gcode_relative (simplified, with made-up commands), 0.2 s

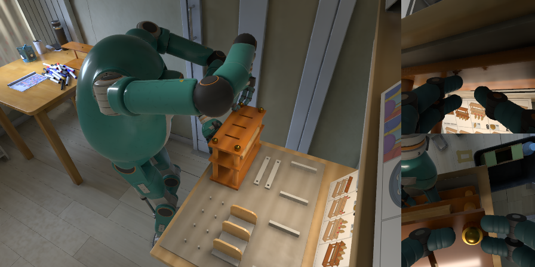R 410 -77 189, 0 1 -100, 56 83 1, 23, tips 0 -20 129, 12 20 130, -12 19 131. L 360 -185 43, 47 -64 -61, 80 60 0, 12, tips 0 15 145, 12 -14 147, -12 -14 147. Base. Camera 323 -867 753, -6 75 -66, 100 4 -5

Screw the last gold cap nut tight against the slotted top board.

T1 G91 G1 X0.1 Y0.0 Z0.6 A0.1 B-0.1 C0.4 S22.7
T2 G91 G1 X0.0 Y0.0 Z0.0 A0.0 B0.0 C0.0 S14.5
